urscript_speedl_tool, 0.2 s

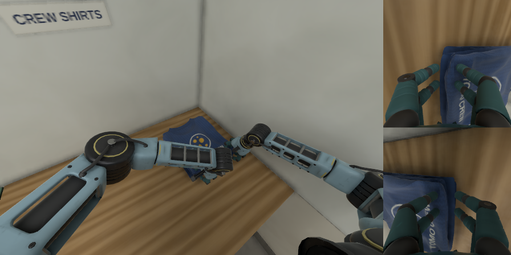R 203 586 403, -20 93 30, 53 37 -76, 30, tips 18 -24 131, 19 22 131, -19 22 131, -19 -23 131. L 49 586 295, -20 93 30, -53 -36 77, 29, tips 19 24 131, 19 -21 131, -19 -22 131, -19 22 130. Base. Camera 658, 0 71 70, 100 0 0

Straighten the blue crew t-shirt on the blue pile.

speedl(in_tool([-0.003, 0.033, -0.031, -0.16, -0.01, 0.00]), a=5) # right
rq_move(188) # right
set_thumb([0.000, 0.000, 0.000]) # right
set_index([0.000, 0.000, 0.000]) # right
set_middle([0.000, 0.000, 0.000]) # right
set_ring([0.000, 0.000, 0.000]) # right
speedl(in_tool([0.002, -0.037, -0.026, 0.16, 0.00, 0.00]), a=5) # left
rq_move(190) # left
set_thumb([0.000, 0.000, 0.000]) # left
set_index([0.000, 0.000, 0.000]) # left
set_middle([0.000, 0.000, 0.000]) # left
set_ring([0.000, 0.000, 0.000]) # left
set_base([0.000, 0.000, 0.00])
